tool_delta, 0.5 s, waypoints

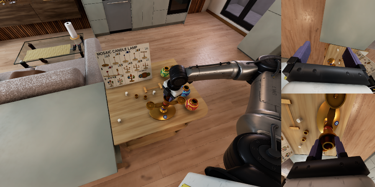R 167 530 322, 0 100 0, 54 0 -84, 38. L -405 311 -81, 0 100 0, -35 0 94, 94. Base. Camera 755, 0 84 54, 100 0 0

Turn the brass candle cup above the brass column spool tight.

R500500500500500379500 L500500500 B500500500
